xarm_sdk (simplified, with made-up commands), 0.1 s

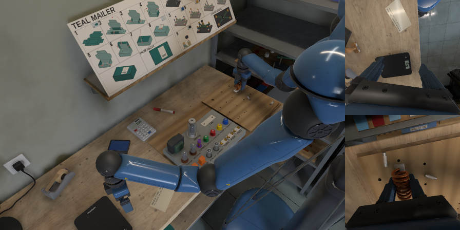R 488 -461 883, 0 0 -100, -99 17 0, 38. L 501 494 1046, 0 0 -100, -86 50 0, 94. Base. Camera 85 670 1880, 44 -52 -73, -80 -59 -7
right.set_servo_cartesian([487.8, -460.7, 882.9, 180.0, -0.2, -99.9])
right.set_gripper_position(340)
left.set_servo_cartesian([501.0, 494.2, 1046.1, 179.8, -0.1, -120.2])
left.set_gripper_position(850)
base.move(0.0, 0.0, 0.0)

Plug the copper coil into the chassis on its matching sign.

right.set_servo_cartesian([490.9, -416.7, 898.9, 179.9, -0.2, -99.8])
right.set_gripper_position(254)
left.set_servo_cartesian([500.6, 494.9, 1045.9, 179.8, -0.1, -120.2])
base.move(-0.1, 0.0, 0.0)
